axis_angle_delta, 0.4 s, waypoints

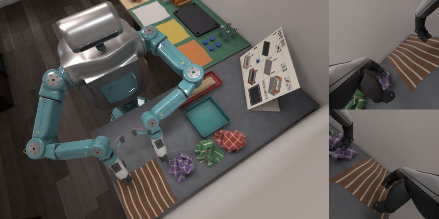R 548 -179 863, 1 6 -100, 100 -3 1, 50, tips 15 14 124, 21 79 125, 4 80 125. L 554 5 866, 1 -3 -100, -100 4 -1, 48, tips 15 -16 124, 21 -79 125, 4 -81 125. Base. Camera 758 -40 1781, -40 19 -90, 51 86 -5

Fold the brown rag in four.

right position: 6.4 -5.0 -3.8; rotation: -0.78 -0.21 0.59 2.5; gripper: 4.4; thumb: 0.0 0.3 0.0; index: 0.0 -0.2 0.0; middle: 0.0 -0.2 0.0
left position: 6.2 -3.9 -3.9; rotation: -0.04 -0.97 0.25 0.4; gripper: 4.6; thumb: 0.0 0.0 0.0; index: 0.0 0.1 0.0; middle: 0.0 0.3 0.0
base: 0.0 0.0 0.0
